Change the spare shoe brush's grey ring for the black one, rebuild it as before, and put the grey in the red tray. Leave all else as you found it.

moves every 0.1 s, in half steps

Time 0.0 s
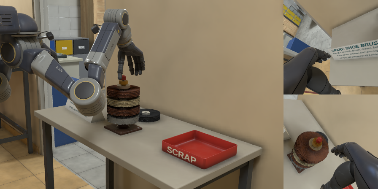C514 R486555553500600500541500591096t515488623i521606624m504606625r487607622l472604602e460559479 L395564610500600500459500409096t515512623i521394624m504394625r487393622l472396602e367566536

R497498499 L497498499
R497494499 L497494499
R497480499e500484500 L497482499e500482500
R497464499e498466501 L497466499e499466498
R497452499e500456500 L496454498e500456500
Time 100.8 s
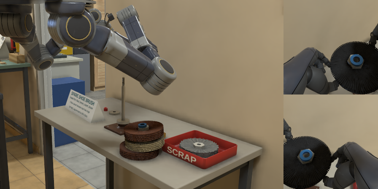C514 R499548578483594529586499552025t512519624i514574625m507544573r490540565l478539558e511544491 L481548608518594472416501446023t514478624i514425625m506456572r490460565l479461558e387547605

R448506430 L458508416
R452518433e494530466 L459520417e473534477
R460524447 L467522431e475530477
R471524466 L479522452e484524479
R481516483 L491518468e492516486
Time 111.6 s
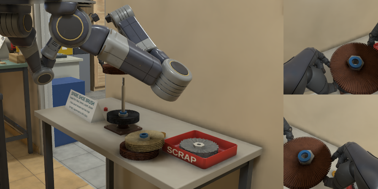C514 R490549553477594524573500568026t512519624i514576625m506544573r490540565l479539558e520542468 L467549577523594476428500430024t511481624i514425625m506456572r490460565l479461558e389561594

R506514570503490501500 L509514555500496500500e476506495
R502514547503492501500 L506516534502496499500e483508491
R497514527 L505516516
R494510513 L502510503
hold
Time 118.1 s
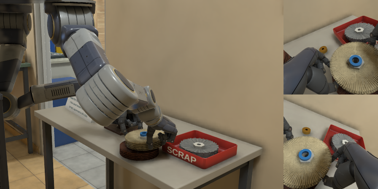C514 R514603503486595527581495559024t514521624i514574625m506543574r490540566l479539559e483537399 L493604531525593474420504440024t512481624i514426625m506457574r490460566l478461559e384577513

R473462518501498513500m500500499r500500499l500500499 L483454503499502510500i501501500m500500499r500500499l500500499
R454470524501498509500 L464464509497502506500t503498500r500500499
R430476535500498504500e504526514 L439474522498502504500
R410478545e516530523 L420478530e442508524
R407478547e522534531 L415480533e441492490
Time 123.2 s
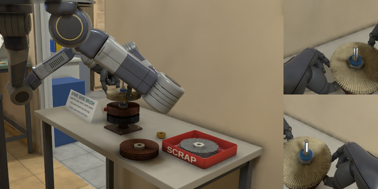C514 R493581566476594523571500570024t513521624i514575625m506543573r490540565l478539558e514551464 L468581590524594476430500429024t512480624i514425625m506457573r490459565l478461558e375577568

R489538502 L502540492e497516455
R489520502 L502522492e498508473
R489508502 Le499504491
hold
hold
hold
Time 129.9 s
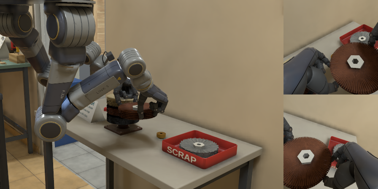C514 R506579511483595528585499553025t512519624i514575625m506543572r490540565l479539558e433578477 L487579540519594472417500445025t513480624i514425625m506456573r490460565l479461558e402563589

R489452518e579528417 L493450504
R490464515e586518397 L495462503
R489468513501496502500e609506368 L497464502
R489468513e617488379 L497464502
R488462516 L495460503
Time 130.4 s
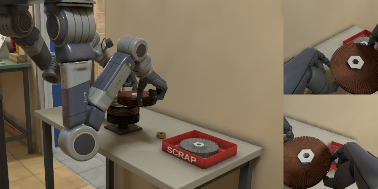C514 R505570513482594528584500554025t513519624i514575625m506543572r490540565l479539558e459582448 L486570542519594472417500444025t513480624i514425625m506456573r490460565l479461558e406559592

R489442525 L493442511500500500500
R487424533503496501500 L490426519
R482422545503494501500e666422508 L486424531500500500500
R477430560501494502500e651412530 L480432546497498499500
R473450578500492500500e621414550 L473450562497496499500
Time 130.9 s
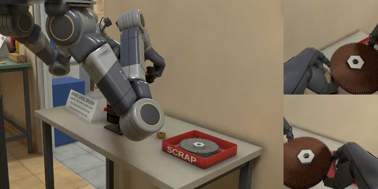C514 R503553523481594528583500556025t512519624i514575625m506543572r490540565l479539558e500565444 L484553551520594472419500442025t513480624i514425625m506456573r490460565l479461558e410551597

R468470592502492499500e584434569 L469470575500496500500
R465486599503492501500e552458583 L467488583500496500500
R467496602503490501500e531470586 L467498586499496498500
R467504602503490501500e517476582 L467504586499496498500
R467508600503492501500e508480578 L469508582500496500500
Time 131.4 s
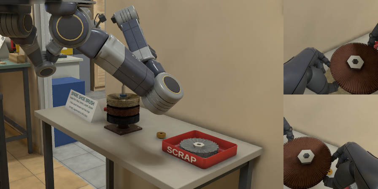C514 R496550551479594526578500562025t512519624i514575625m506543572r490540565l479539558e514552465 L474550578522594473423500437025t512480624i514424625m506456573r490460565l479461558e392554600

R471510586503492501500e501484566 L474510571502496499500
R475510572 L477510557502498499500
R481512550502494499500 L484512537500498500500
R485514530 L492514518
R490508515 L498510504
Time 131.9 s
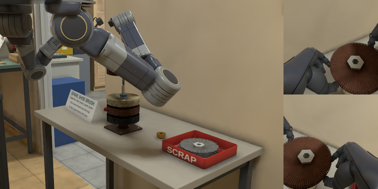C514 R492554565479594525576500565025t512519624i514575625m506543572r490540565l479539558e513550477 L470553591522594474425500434025t512480624i514424625m506456573r490460565l479461558e381557597

R491502505
hold
hold
R493510500 L501510490e493504495
R493522500 L502522487e489512488
R493526500 L502528487
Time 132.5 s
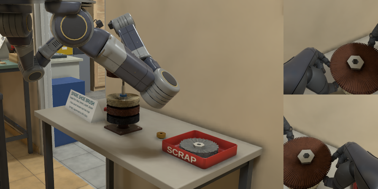C514 R492556565479594525576500565025t512519624i514575625m506543572r490540565l479539558e512552476 L470556591522594474425500434025t512480624i514424625m506456573r490460565l479461558e379559596

R493528500 L501528490
R493532500 L501532490
R493538500 L501538490
R494536501e488518484 L502538492
R494536501e491514484 L502534492
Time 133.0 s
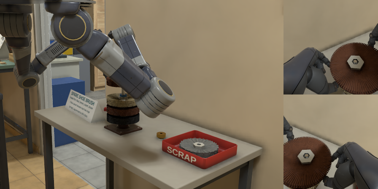C514 R492565565479594525576500565025t512519624i514575625m506543572r490540565l479539558e509557471 L470566591522594474425500434025t512480624i514424625m506456573r490460565l479461558e375565589

R494538501 L501536490
R493538500 L501540490
R493534500 L501534490
R492526502 L501524490e490510483
R492512502 L501514490
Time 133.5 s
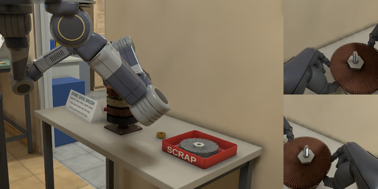C514 R492575565479594525576500565025t512519624i514575625m506543572r490540565l479539558e505562467 L470575591522594475425500434025t512480624i514424625m506456573r490460565l479461558e372570582

hold
R493500500
hold
L502498492
R499500494t502498500i501500500 L496500498t502504501i501498501
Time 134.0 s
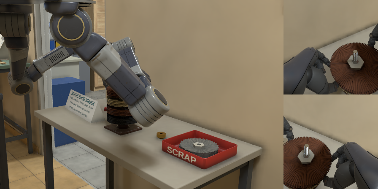C514 R492575565479594526576500565025t513520624i514575625m506543572r490540565l479539558e505562467 L470575591522594475425500434025t513480624i514424625m506456573r490460565l479461558e372570581

R506498487t502494500i501505500m500500501r500500501l500500501 L490498506t502512501i501490501m500500501r500500501l500500501
R509490483t502492500i501508500m500500502 L485490511t502517500i501485500m500500502
R511480482r500500501 L486480512i500487499
R507468489 L490468506r500500501
R506466494e521478509 L496466505502502499500
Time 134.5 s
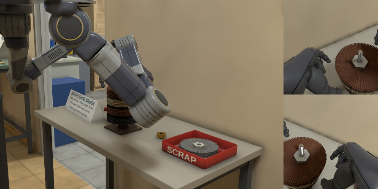C514 R494571562478594526576500565036t515512624i515582625m506543574r490540566l478539559e506561464 L467571593522594474424500435049t515497624i515409625m506457574r490460566l478461559e371568583

R515496494496494498500 L498492517504508502500
R529532490492488493500 L499526535507514505500
R543560487489482488500 L500550553511520507500
R553574483487478485500 L501562562515524510500e489486513
R555580482486478483500 L501566566515524510500e492484518
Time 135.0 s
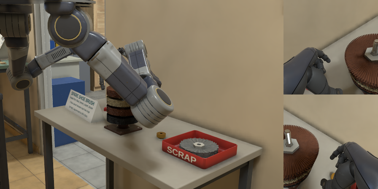C514 R504581559483597515567500575037t515512624i515583625m506543574r490540566l478539559e507560458 L467579605513597479415500447050t515498624i515408625m506456574r490460566l478461559e369565587

R555580482486478483500 L500566569516524507500e498486517
R555580482487478482500 L499566567517526506500
R553576483489478481500e505492481 L498566565517526506500
R542562485491482484500 L500566564517526506500
R531544489493486488500 L500564564517524506500
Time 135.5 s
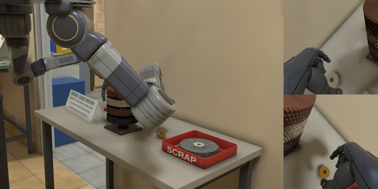C514 R519602554498600501550500586037t515512624i515583625m506543574r490540566l478539559e508559452 L467598624502600492405500469050t515498624i515408625m506456574r490460566l478461559e370561592

R515524494 L499552551515520503500
L499536538512514500500
R498498497 L498518517507508500500
L498502504
hold
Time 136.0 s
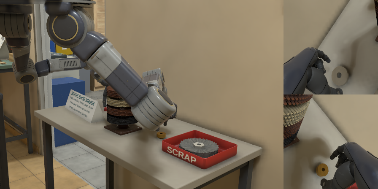C514 R521605554500600500547500588037t515512624i515583625m506543574r490540566l478539559e508559451 L467607634500600500402500480050t515498624i515408625m506456574r490460566l478461559e373560594

L499498498
R500502500t500506500i500496500 L499502498t500495500i500505500
R499518498i500495500 L501516497t500494500i500506500
R499534498t500506500i500495500 L501532497t500494500i500506500
R499540498t500504500i500495500 L501538497t500495500i500506500
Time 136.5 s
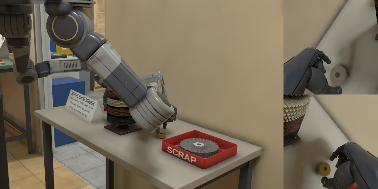C514 R521609554500600500548500588029t515517624i515578625m506543574r490540566l478539559e506560451 L467610634500600500402500480042t515493624i515414625m506456574r490460566l478461559e373561592

R499536498i500495500 L499534498t500495500i500506500e505502497
R499522498t500503500i500495500 L499520498t500495500i500505500
Rt500503500i500495500 Lt500496500i500505500
Rt500503500i500495500 Lt500496500i500505500
Rt500503500i500498500 Lt500497500i500505500
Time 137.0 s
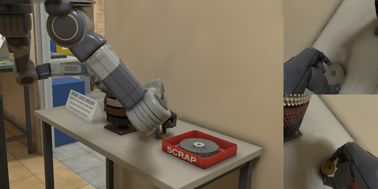C514 R521615554500600500548500588021t515521624i515571625m506543574r490540566l478539559e504562452 L467615634500600500402500480032t515487624i515421625m506456574r490460566l478461559e374562592

Rt500503500i500501500 Lt500501500i500501500
Rt500499500i500499500 Lt500495500i501505500m500500499r500500499
Rt500504500i500494499m500500499 Lt500490499i501510499m500500497r500500497l501500498
Rt500508499i501489498m500500497r500500497l500500498 L499496498t501486498i502512498
Rt501512498i502486497l501500497 L499482498i501512498m500500497r500500497l501499497
R499496498m500500497r500500497 L499468498t501486498i501514498m500500497r500500497
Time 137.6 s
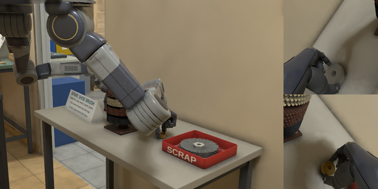C514 R521615554500600500548500588019t515523624i515569625m507543572r490540564l479539557e504562452 L467614634500600500402500480030t515485624i515423625m506456571r490460563l479461557e374562592

R498482497t501513497i501487497m500500497r500500497l501501498 L499464498m500500497r500500497l500500498
R499468498m500500497r500500497l501501498 L499466498m500500497r500500497l500500498
R499464498m500500497l500500498e517484502 L499478498m500500497r500500497l500500498
R499468498m500500497r500500497l500500498
R497480499 Lm500500497r500499497l500499498
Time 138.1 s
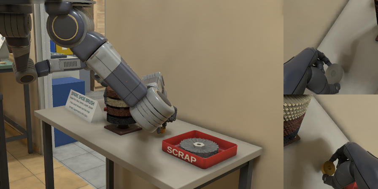C514 R521609554500600500548500588018t515523624i515569625m507543568r490540560l479540554e507560451 L467608634500600500402500480030t515485624i515423625m506456567r490460559l479460554e373560593

Rm500500497r500501497l500501498
hold
Lm500499498r499499499l500499499
Rm500501498r499501499l500501499
hold
Lr500498499l500500499
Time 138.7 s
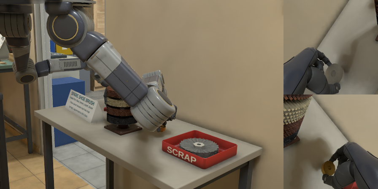C514 R521607554500600500548500588019t515523624i515569625m507544563r490542557l478542551e507559452 L467608634500600500402500480030t515485624i515423625m506455563r490458556l478458552e373560593

R500498496m500501499r500502499
hold
hold
hold
R497476488500494500500 L502476487
R496450472500488500500 L506452474
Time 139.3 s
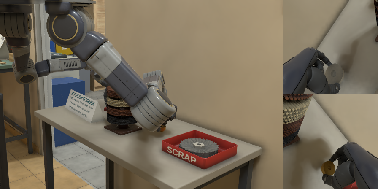C514 R521607553500600500547500588019t515523624i515569625m507545562r490543556l478542551e508559450 L467607633500600500402500480030t515485624i515423625m506455563r490457556l478458551e373560593

R496428461500484500500 L508430461500498500500
R494414453500480500500e525458460 L510418453e497482518
R493408451500478500500e526450457 L509412451500498500500e501474522
R493408451500478500500e521452460 L510412450e509474523
R493408451500480500500e517452462 L511412452500498500500e515472526
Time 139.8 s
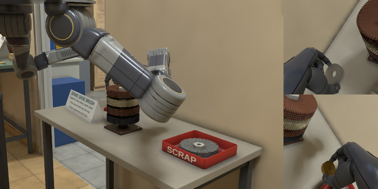C514 R519583541501600500529499596019t515523624i515569625m507545562r490543556l478542551e513548439 L470585621500600500402500478030t515485624i515423625m506455563r490457556l478458551e372555597

R493408451498480501500 L511414452e521470529
R494408453498478501500 L512414449498498501500e526466529
R495410455500478500500 L514418444498496501500e530464529
R494426462501482502500 L515428434e538466526
R493446472499488503500 L517440426500498500500e542472522
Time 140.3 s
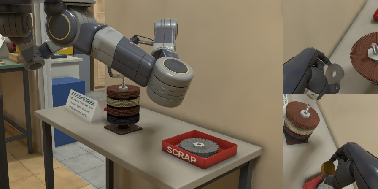C514 R518561530501600500512499599019t515523624i515569625m507545562r490543556l478542551e516536430 L474564608500600500403500475030t515485624i515423625m506455563r490457556l478458551e379547605

R495470484498494501500 L519456417500496500500e548478516
L522470409500496500500e554482510
L522482409500496500500e559486506
R500500500 L519488417e558488501
L513498442498498501500e541494499
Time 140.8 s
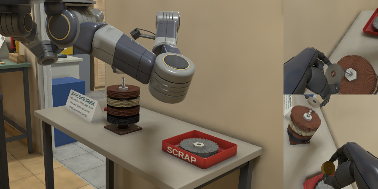C514 R517556527500600500508500600019t515523624i515569625m507545562r490543556l478542551e516534429 L480555585500600501404500472030t515485624i515423625m506455563r490457556l478458551e394542607

Rt499513497i502487497 L506508466
L501508486
L497502495499500498500
hold
Rt502513498
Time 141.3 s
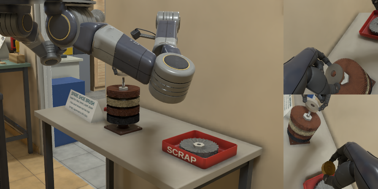C514 R518556527500600500508500600019t513524624i515569625m507545562r490543556l478542551e516534429 L481556578500600500404500471030t515485624i515423625m506455563r490457556l478458551e397542607

L498500501
L498508504
L498516504
L497520502
L496526500
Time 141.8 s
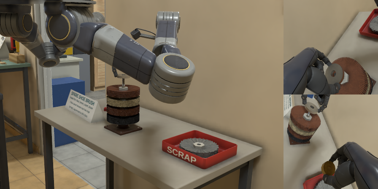C514 R518556527500600500508500600019t514523625i515569625m507545562r490543556l478542551e516534429 L481559579500600500404500472030t515485624i515423625m506455563r490457556l478458551e395544606

L497536499
L499542498
L497538499
Rt503513497 L497528499
L497514499
